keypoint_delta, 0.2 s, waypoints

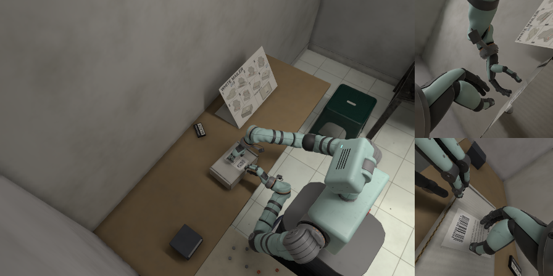R 71 1449 744, -4 99 10, -89 1 -45, 45, tips 13 11 104, 19 69 106, 4 68 105. L 123 1425 662, -78 46 42, 34 88 -33, 16, tips 13 -25 104, 18 -53 105, 4 -53 106. Base. Camera 1542, -5 86 52, 100 6 0

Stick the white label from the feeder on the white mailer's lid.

R519501481497501497505501501t500500500i500499499m500500500 L483471483509516490508527491i500501500m500501499 B501500500
